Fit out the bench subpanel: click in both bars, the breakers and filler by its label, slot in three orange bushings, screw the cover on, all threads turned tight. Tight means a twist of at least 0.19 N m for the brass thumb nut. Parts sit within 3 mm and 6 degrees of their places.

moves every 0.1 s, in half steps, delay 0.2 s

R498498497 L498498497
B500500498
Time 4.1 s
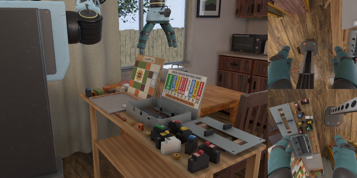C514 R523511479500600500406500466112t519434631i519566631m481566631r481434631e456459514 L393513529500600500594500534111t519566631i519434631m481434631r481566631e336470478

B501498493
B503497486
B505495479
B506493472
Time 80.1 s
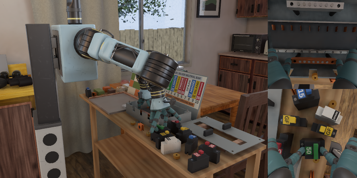C514 R532602489517597481426500433112t519408615i519592615m481527631r481473631e519526426 L519606550512599508553500415111t519592615i519408615m481433631r481574627e472529607

L497520502
hold
L498514501
L498506501
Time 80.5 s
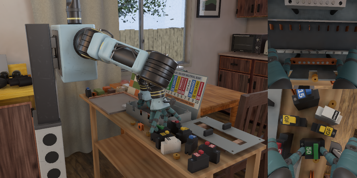C514 R532602489517597481426500433112t519408615i519592615m481527631r481473631e519526426 L519608550512599508553500415111t519592615i519408615m481431630r481575626e472529607

L498498501
L498492501
L498490501
L497490500
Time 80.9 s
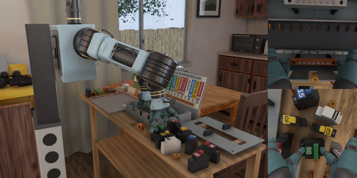C514 R532602489517597481426500433112t519408615i519592615m481527631r481473631e519526426 L519608550511599507553500415111t519592615i519408615m481431630r481575626e472529607

hold
hold
hold
hold
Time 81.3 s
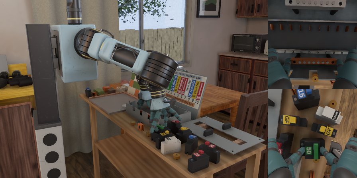C514 R532602489517597481426500433112t519408615i519592615m481527631r481473631e519526426 L519607550512599508553500415111t519592615i519408615m481432630r481574626e472529607

hold
Lm500490495r500502499
Lm500484492r500503499
Lm500482489r500504498
L497500502m500491495r500502499
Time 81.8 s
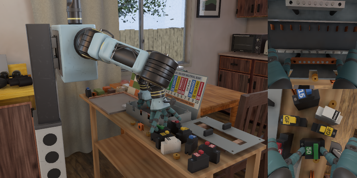C514 R532602489517597481426500433112t519408615i519592615m481527631r481473631e519526426 L519607550512599508553500415111t519592615i519408615m481430629r481574626e472529607

Lm500502501r500500501
Lm500507504r500498501
Lm500507504r500498502
hold
